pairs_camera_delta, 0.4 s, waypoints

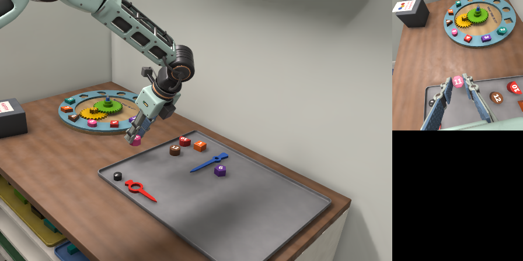R -169 9 1148, -47 60 65, 59 -33 73, 30. Base. Camera 639, 8 -88 -46

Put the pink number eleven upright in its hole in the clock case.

position x=+0 y=+0 z=+0 rotation rx=+0.0 ry=+0.1 rz=-0.1 grip=-29 | base forward=+6 left=+53 turn_left=+0.0
